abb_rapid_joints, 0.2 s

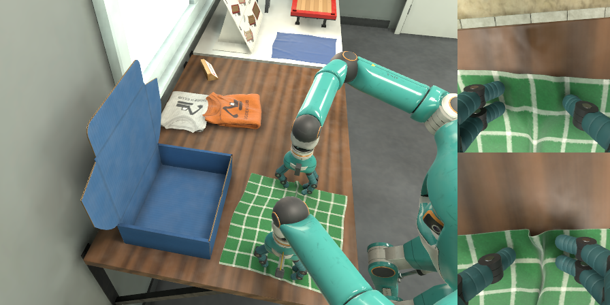R joints 124 54 -82 102 100 -86 -98, 497 -72 15, -3 0 -100, -99 13 3, 39, tips 0 -27 143, 12 29 145, -12 30 145. L joints 124 71 -87 103 -77 83 49, 524 196 17, -3 0 -100, 99 -14 -3, 59, tips 0 39 145, 12 -37 146, -12 -37 147. Torso joints 316. Base. Camera 594 598 825, 11 -69 -72, -98 -17 1
T_ROB_R: MoveAbsJ [124.3,54.2,-82.1,102.2,100.5,-85.5,-97.9], vmax, fine, tool0;
T_ROB_R: g_MoveTo 39.3;
T_ROB_R: Set_thumb [0.0,-26.8,143.1];
T_ROB_R: Set_index [11.5,29.4,144.9];
T_ROB_R: Set_middle [-11.5,29.7,144.9];
T_ROB_L: MoveAbsJ [123.7,71.4,-86.9,102.8,-77.5,83.4,49.4], vmax, fine, tool0;
T_ROB_L: g_MoveTo 58.7;
T_ROB_L: Set_thumb [0.0,38.6,145.3];
T_ROB_L: Set_index [11.5,-37.3,146.5];
T_ROB_L: Set_middle [-11.5,-37.3,146.6];
Set_torso [316.0];
Set_base [0.0,0.0,0.0];

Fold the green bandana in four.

T_ROB_R: MoveAbsJ [124.1,54.1,-82.2,101.9,100.7,-85.6,-98.2], vmax, fine, tool0;
T_ROB_R: g_MoveTo 44.8;
T_ROB_R: Set_thumb [0.0,-36.8,146.1];
T_ROB_R: Set_index [11.5,35.5,146.9];
T_ROB_R: Set_middle [-11.5,34.7,146.9];
T_ROB_L: MoveAbsJ [123.5,71.1,-87.0,102.5,-77.1,83.6,49.1], vmax, fine, tool0;
T_ROB_L: g_MoveTo 51.4;
T_ROB_L: Set_thumb [0.0,32.6,145.3];
T_ROB_L: Set_index [11.5,-33.3,146.5];
T_ROB_L: Set_middle [-11.5,-33.3,146.6];
Set_base [0.0,-0.2,0.0];
